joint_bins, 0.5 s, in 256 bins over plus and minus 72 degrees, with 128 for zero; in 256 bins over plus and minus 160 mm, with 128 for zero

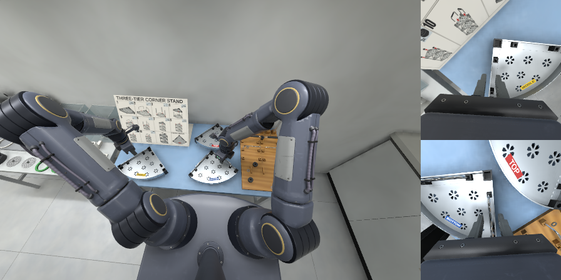R joints -19 54 3 110 -43 31 6, 395 -41 61, 0 0 -100, 82 -57 -1, 32. L joints 37 35 -3 98 -23 37 -66, 391 474 81, 0 0 -100, -71 -71 0, 20. Torso joints 524. Base. Camera 43 7 785, 55 4 -84, 8 -100 0

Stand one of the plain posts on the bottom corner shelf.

132 110 135 128 138 142 122 75 128 128 128 128 128 128 128 47 128 128 128 128
